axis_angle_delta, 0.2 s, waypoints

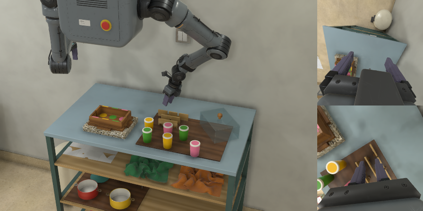R 374 -168 126, 13 32 -94, 93 -36 0, 30. L 387 410 278, 1 -1 -100, 100 1 1, 94. Base. Camera -1598 -791 1288, 82 28 -50, 32 -95 0

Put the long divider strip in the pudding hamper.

right position: 1.4 -1.0 -1.6; rotation: 0.00 0.01 1.00 9.0
left position: -0.1 0.6 0.0; rotation: 0.04 0.06 1.00 0.9
base: 0.0 0.0 0.0
